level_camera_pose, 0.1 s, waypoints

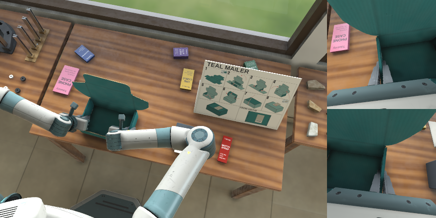R -157 1331 425, 14 88 46, 96 0 -28, 9. L -384 1331 488, 13 87 47, 96 0 -28, 8. Base. Camera 1368, 0 93 37, 100 0 0
R461833356514588546596500472009 L404833372513587547596500472008 B500500500

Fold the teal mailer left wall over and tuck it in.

R460833356513588546596500472036 L404833372514587547596500473005
